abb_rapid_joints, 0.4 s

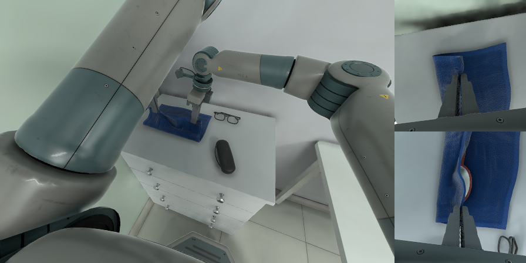R joints 96 -5 -93 78 -82 78 -6, 573 205 918, -1 17 -98, 100 -4 -1, 3. L joints 122 -15 130 104 65 58 18, 580 406 917, 3 -4 -100, 100 -2 3, 5. Torso joints 628. Base. Camera 131 29 1353, 64 24 -73, 34 -94 0
T_ROB_R: MoveAbsJ [96.2,-5.0,-93.5,77.5,-81.6,77.6,-5.5], vmax, fine, tool0;
T_ROB_R: g_MoveTo 3.5;
T_ROB_L: MoveAbsJ [122.2,-14.8,129.8,103.9,64.8,58.1,18.1], vmax, fine, tool0;
T_ROB_L: g_MoveTo 4.7;
Set_torso [628.0];
Set_base [0.0,0.0,0.0];

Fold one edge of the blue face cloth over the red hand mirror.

T_ROB_R: MoveAbsJ [92.1,-5.0,-94.9,73.0,-83.8,74.5,-10.3], vmax, fine, tool0;
T_ROB_R: g_MoveTo 35.5;
T_ROB_L: MoveAbsJ [116.8,-13.1,131.5,97.6,65.4,57.4,21.5], vmax, fine, tool0;
T_ROB_L: g_MoveTo 35.7;
Set_base [0.1,0.1,0.0];
